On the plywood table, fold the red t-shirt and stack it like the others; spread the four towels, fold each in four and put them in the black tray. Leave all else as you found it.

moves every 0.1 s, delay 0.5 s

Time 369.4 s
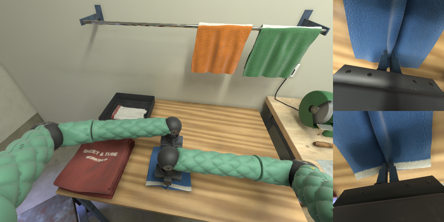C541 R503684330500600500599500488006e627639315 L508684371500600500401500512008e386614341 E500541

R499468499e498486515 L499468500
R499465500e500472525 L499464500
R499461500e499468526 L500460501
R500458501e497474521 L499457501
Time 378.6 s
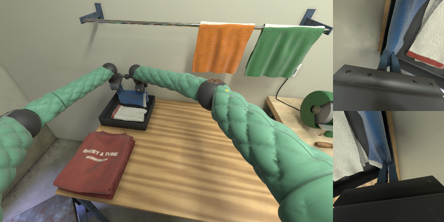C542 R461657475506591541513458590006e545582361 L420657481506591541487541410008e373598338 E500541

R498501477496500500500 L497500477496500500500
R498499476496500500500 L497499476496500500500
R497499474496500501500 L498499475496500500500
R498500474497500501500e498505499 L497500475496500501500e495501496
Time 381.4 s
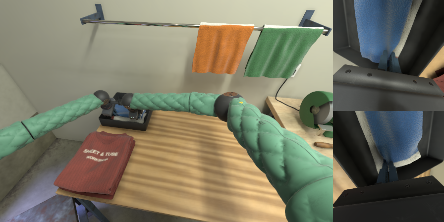C542 R455677436506591540513459590006e563594360 L415677442506592540487540409008e346607312 E500541

R501475504497500501500 L502475505
R501473504497500501500 L502473504497499501500
R502473504497500500500 L502473504497499501500
R502472504497500500500 L502472504497500500500e510490516
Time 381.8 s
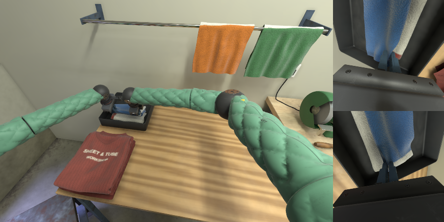C542 R456669438505593536514463592006e564590361 L415669444506593536486536408008e348604315 E500541

R502472503497500500500 L501472503497500500500e509489515
R502473502497500501500 L501472502497500501500
R501475500497500501500 L501475500497500501500
R500477494497500500500 L500477494497500500500
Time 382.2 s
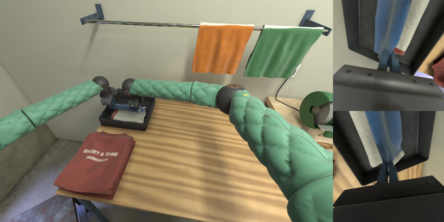C542 R456659441504595532514468594006e564585362 L415659447504595532486533406008e349600319 E500541

R499477487497500500500e494492501 L499477487497500500500
R498479478497500501500e499493501 L498478478496500501500
R497480472497500501500 L497480472496500501500
R497484468497500500500 L496484469497500501500
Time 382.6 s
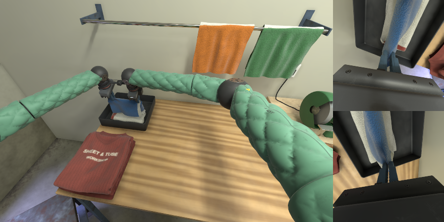C542 R456648442504596527514472595006e565580363 L415648448504596528486528405008e350595322 E500541

R496489470497500500500 L497489470497500500500
R497495473497500500500 L497494473496500500500
R497498475497500500500 L497498475
R498499476497500500500 L497499477497500501500
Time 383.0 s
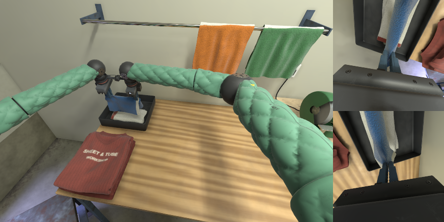C542 R455639432503597523514477596006e568576364 L414639438503597523485523404008e345591319 E500541

R498499478497500501500 L498498478497500501500
R500498486 L499498486
hold
hold
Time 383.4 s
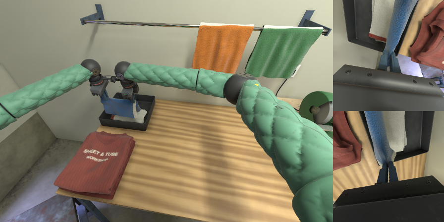C542 R453637421503598519514481597006e570577364 L412637427503598519485520403008e339590313 E500541

hold
L501498499
hold
L502497498
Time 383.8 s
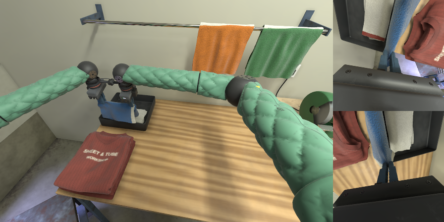C541 R453637417502599517514483597006e571578364 L412637423502598517485518403008e337589310 E500541

R502497498 L502497498
hold
hold
hold
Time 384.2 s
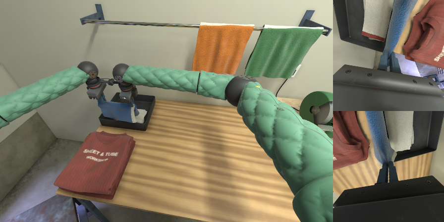C542 R453637417502599517514483598006e571578364 L412637423502598517485517403008e337589310 E500541

hold
hold
hold
hold
